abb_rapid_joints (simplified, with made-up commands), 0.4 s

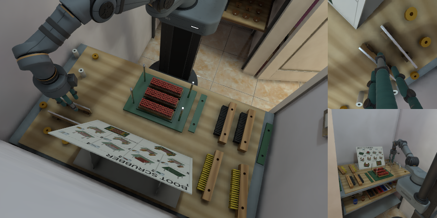R joints 19 2 61 48 -25 85 -136, 669 -237 67, -1 0 -100, 100 -1 -1, 46. Torso joints 757. Base. Camera 887 205 838, -40 -11 -91, -37 93 5
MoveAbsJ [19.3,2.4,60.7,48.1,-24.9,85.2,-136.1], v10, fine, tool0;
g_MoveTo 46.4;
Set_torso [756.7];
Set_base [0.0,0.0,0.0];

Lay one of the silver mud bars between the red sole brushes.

MoveAbsJ [19.2,2.8,60.3,50.8,-23.8,82.2,-135.3], v30, fine, tool0;
g_MoveTo 35.1;
Set_base [0.0,-0.1,0.0];
